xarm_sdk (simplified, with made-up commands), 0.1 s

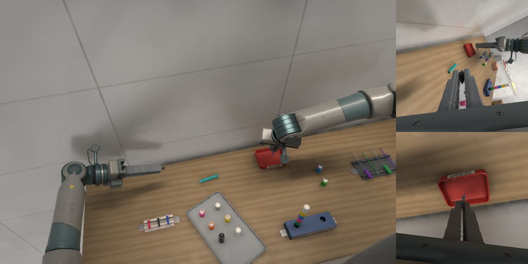R 595 -271 72, 34 -25 -91, 60 80 0, 5. L 663 174 137, -8 -93 -36, -37 -30 88, 11. Base. Camera 108 246 928, 61 -26 -75, -43 -90 -4
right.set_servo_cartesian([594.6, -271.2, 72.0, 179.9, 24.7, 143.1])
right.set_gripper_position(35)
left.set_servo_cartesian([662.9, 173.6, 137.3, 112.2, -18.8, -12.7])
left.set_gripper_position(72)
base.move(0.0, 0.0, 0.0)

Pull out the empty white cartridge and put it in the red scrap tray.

right.set_servo_cartesian([594.9, -274.1, 58.9, 180.2, 24.9, 143.6])
right.set_gripper_position(0)
left.set_servo_cartesian([663.0, 174.0, 137.1, 112.2, -18.8, -12.7])
left.set_gripper_position(0)
base.move(0.0, 0.1, 0.0)
